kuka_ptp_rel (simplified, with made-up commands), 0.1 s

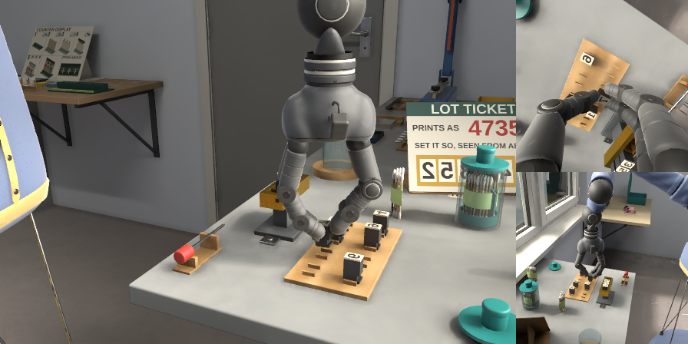R joints 118 20 -115 115 -66 18 -3, 657 -1 59, 0 0 -100, -99 -11 0, 9, tips 0 -16 176, 15 12 176, -15 19 178. Torso joints 503. Camera 669 -582 311, -16 94 -31, 99 16 -2

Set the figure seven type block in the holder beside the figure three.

PTP_REL {A1 1.28, A2 -0.12, A3 0.98, A4 0.07, A5 -0.66, A6 1.60, A7 0.16}
GRIP(0.0)
SET_index({index_x 0.0, index_y -1.0, index_z 0.2})
SET_middle({middle_x 0.0, middle_y -1.3, middle_z -0.3})
